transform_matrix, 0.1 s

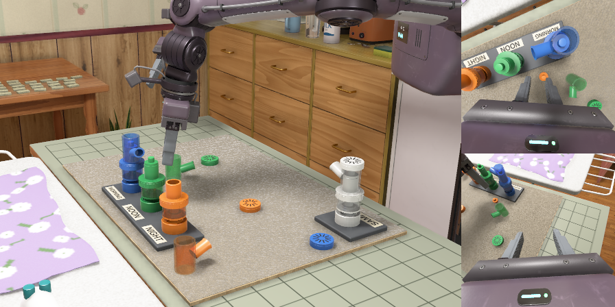R 649 -231 1024, 45 55 -71, 78 -63 0, 58. L 651 89 960, 17 0 -99, -6 -100 -1, 28. Base. Camera 689 1191 1371, -14 -93 -35, -99 14 1
right matrix: 0.443 0.778 0.445 0.649 0.548 -0.628 0.552 -0.231 0.709 -0.001 -0.705 1.024; gripper: 0.058
left matrix: 0.984 -0.057 0.171 0.651 -0.057 -0.998 -0.005 0.089 0.171 -0.005 -0.985 0.960; gripper: 0.028
base: 0.000 0.000 0.000

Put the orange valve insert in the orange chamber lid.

right matrix: 0.443 0.778 0.445 0.649 0.549 -0.628 0.552 -0.231 0.709 0.000 -0.705 1.024
left matrix: 0.985 -0.001 0.173 0.644 -0.002 -1.000 0.005 0.076 0.173 -0.005 -0.985 0.931
